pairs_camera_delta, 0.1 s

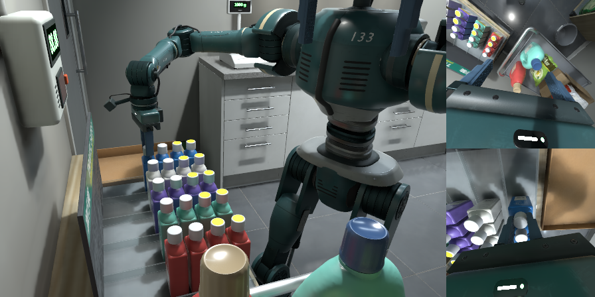R -208 1 932, -2 91 42, -46 -38 80, 26. L 150 -132 405, -2 91 42, 67 32 -67, 110. Base. Camera 529, 1 -91 -42

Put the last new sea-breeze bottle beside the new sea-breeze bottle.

R: rotation rx=+0.1 ry=+0.0 rz=+0.0 grip=+10 | L: position x=+0 y=+0 z=+0
